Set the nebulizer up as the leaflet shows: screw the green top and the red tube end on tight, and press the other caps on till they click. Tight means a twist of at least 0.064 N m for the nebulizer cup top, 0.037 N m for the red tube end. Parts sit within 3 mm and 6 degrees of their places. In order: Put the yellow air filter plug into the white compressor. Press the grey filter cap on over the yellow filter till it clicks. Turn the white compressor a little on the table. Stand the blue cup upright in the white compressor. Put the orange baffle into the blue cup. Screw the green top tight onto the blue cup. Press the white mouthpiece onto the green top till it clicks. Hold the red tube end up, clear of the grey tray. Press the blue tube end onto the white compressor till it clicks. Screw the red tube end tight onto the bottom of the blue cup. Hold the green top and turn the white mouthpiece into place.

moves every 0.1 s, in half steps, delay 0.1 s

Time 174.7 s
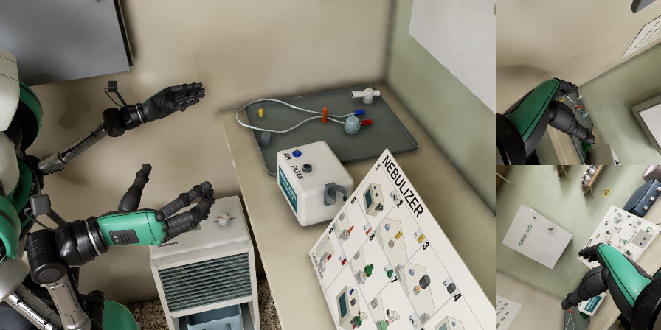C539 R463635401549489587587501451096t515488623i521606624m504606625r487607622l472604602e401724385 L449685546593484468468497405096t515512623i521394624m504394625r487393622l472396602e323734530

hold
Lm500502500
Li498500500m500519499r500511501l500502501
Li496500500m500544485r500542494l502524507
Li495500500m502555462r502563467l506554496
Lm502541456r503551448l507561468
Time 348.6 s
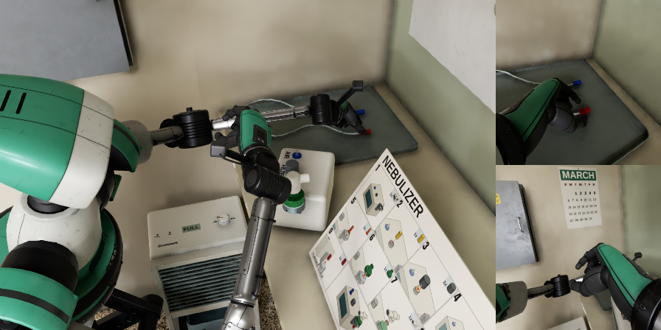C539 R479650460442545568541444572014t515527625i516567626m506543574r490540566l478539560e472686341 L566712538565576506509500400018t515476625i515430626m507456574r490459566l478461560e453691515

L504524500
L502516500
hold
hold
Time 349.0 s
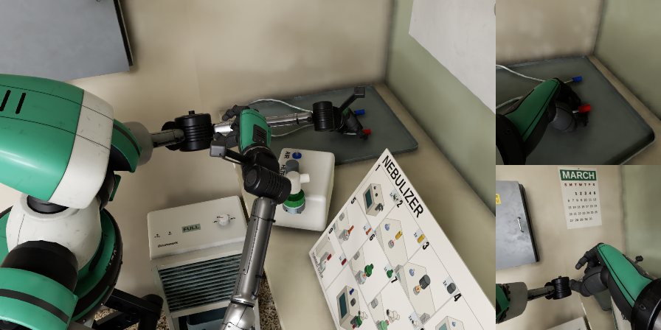C539 R479650460442545568541444572014t515527625i516567626m506543574r490540566l478539560e472686341 L567716538565576507511500401018t515476625i515430626m507456574r490459566l478461560e454692514

Lt499496500i500505500
Lt499494500i500507500
Li500508499
Lt499493499i500509499
Lt499493499i501508499
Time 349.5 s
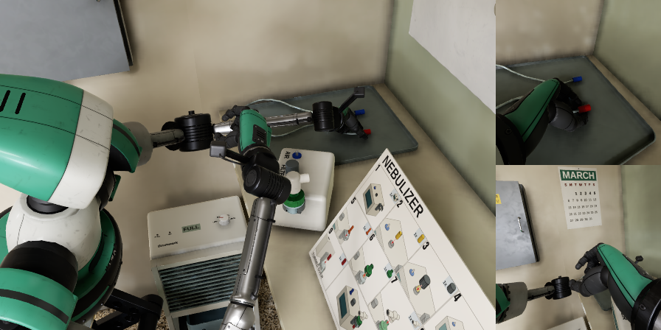C539 R479650460442545568541444572014t515527625i516567626m506543574r490540566l478539560e472686341 L567716538565576507511500401014t516474625i515433626m507456574r490459566l478461560e454692514

Li501505500
Lt499494500i500499500
Lt499494500i500498500
Lt499493500
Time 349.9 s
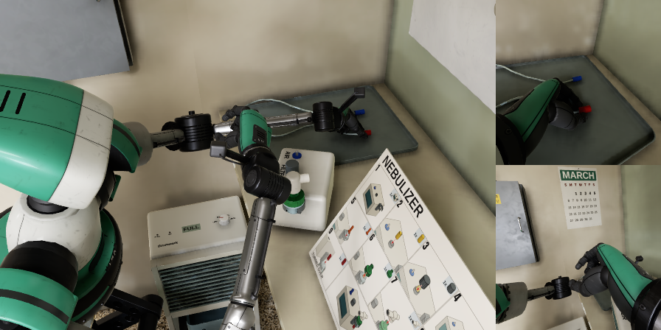C539 R479650460442545568541444572014t515527625i516567626m506543574r490540566l478539560e472686341 L567716537565576507511500401005t516469625i516441626m507456574r490459566l478461560e454692514

Lt499494498i501505499
Lt500488495i502513496m500500497r500500498l501499498
Lt500481492i503519493r500500497
Lt500479492i503519492m500500497l501500497
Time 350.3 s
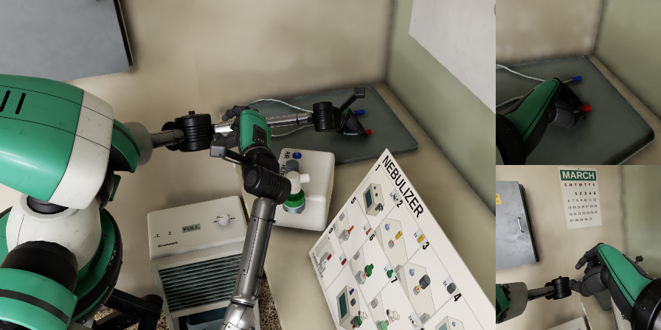C539 R479650460442545568541444572014t515527625i516567626m506543574r490540566l478539560e472686341 L567716537565576507511500401002t517466625i516441625m507456574r490459565l479461559e454692514

Lm500500497r500500497l500500497
Lm500500497r499500497
Lt500480493m500500497l500500498
Li503518493m500500497r500500497l501499498
L500496500t501479492i503519492m500500497l501499498
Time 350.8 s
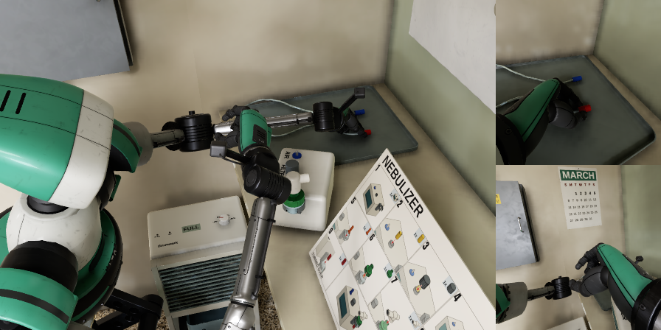C539 R479650460442545568541444572014t515527625i516567626m506543574r490540566l478539560e472686341 L567716538565576507511500401001t517466624i516442625m507456569r490459561l479460556e454692514

L500474504t501478491i503520491m500500497r500499497l500499498
L499446506498502500500t501481493i502518493m500500497l500500498
L498432500494510499500t500488496i502511496m500500497r500499498l500500498
L498436488488518500500t500490497i502509497m500499498l500499498e492474519
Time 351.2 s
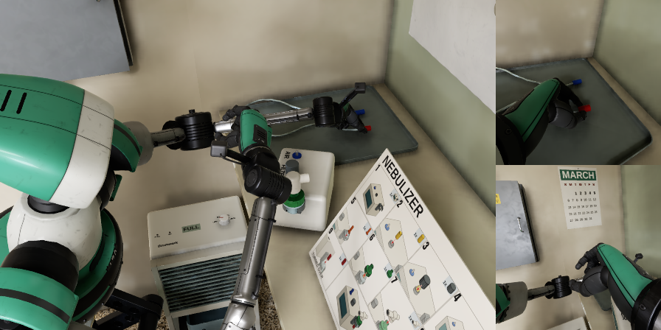C539 R479650460442545568541444572014t515527625i516567626m506543574r490540566l478539560e472686341 L567711538564576507511499401001t517465624i516442625m507456565r490459558l479459553e454691514

L497454479482524502500m500499498r500499499
L497472473476528501500t500490497i501510497r499499499
L496482471474532501500r499499499
L494482471476532499500t500489496i501512496
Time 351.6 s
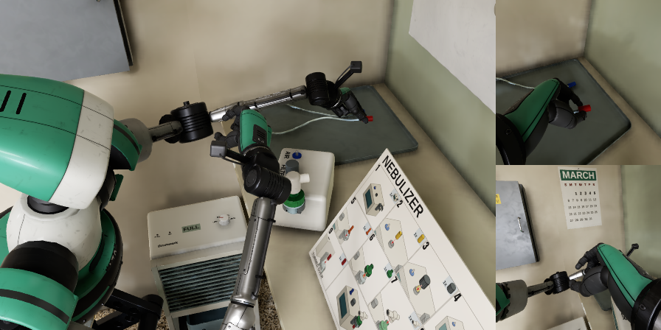C539 R479650460442545568541444572014t515527625i516567626m506543574r490540566l478539560e472686341 L567702535564576491498490401002t516465624i516441625m507455563r490458556l478458551e452687518

L490478470476532499500t501487496i502514495r500499500
L486478468476534497500t501489497i502512496
L484478468476534497500
L482478468478532497500
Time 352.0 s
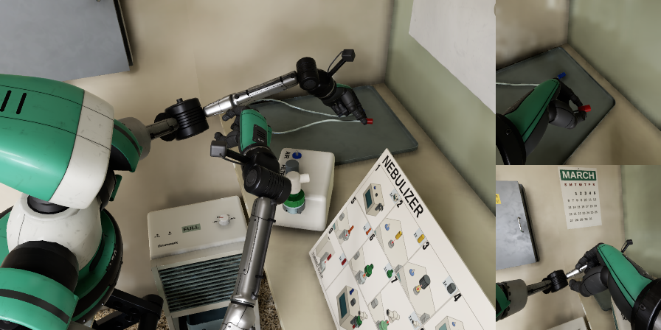C539 R479650460442545568541444572014t515527625i516567626m506543574r490540566l478539560e472686341 L564697526558571460472471408002t516466624i516441625m507455562r490457556l478458551e449686521

L478474467478532495500t501490497i502510497
L476472467478534495500t501488496i502512496
L474472469477534493500t501485495i502515494
L472472468477532493500t502483494i503517493
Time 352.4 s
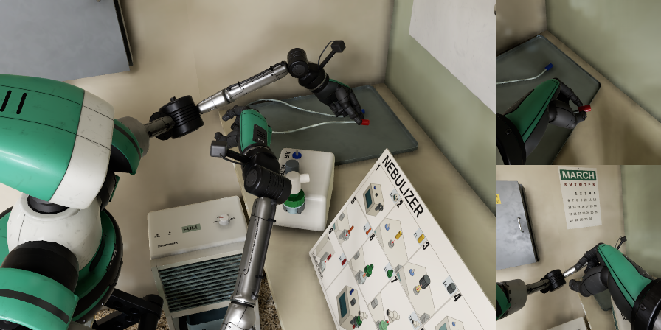C539 R479650460442545568541444572014t515527625i516567626m506543574r490540566l478539560e472686341 L560693520550563440454461420002t516466624i516441625m507455562r490457556l478458551e445686523

L470472468479532491500t502481493i504519492
L468470468479534491500t501488496i502512496
L466470470479534491500t501486495i501514495
L462470469479532489500t502483494i501517493
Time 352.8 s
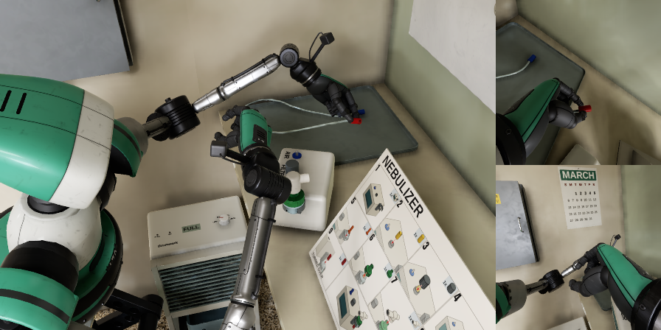C539 R479650460442545568541444572014t515527625i516567626m506543574r490540566l478539560e472686341 L554686512536550421435453440002t516465624i518442625m507455562r490457556l478458551e443687524

L460470469479532487500t502481493i502519492
L457470470477532487500t502479492i503521491
L455470470477532487500t502478492i504522491e492512501
L453470470479532487500
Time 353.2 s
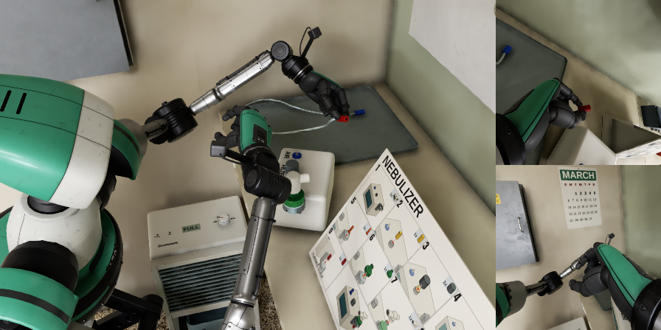C539 R479650460442545568541444572014t515527625i516567626m506543574r490540566l478539560e472686341 L544679504518533407418452468002t516465624i516442625m507455562r490457556l478458551e440690524

L451470472480532485500
L449470473480532483500
L447472473480530483500
L443472473480530483500
